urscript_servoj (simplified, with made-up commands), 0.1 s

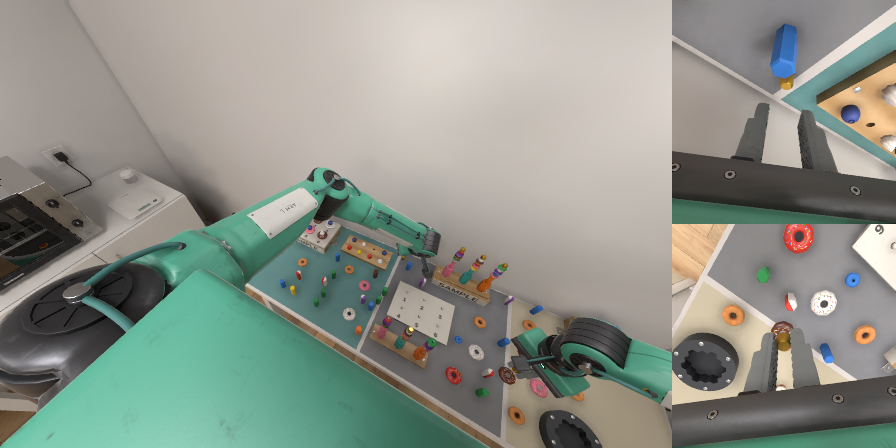R joints 90 60 -124 124 -111 62 -68, 422 -291 166, 0 0 -100, 67 74 0, 13. L joints 75 4 -119 62 58 -62 -70, 704 48 58, 40 24 -89, -52 85 0, 28. Torso joints 804. Base. Camera 126 36 793, 58 33 -75, 49 -87 0
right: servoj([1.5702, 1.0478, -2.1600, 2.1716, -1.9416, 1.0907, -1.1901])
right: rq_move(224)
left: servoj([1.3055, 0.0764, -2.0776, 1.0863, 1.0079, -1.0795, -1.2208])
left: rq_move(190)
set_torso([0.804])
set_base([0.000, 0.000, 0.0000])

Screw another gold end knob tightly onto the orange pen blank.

right: servoj([1.6047, 0.9708, -2.1860, 2.2019, -1.9349, 1.0898, -1.4227])
right: rq_move(236)
left: servoj([1.2703, 0.0508, -2.0833, 1.0251, 0.9910, -1.0647, -1.2127])
set_torso([0.803])
set_base([0.000, 0.000, -0.0003])
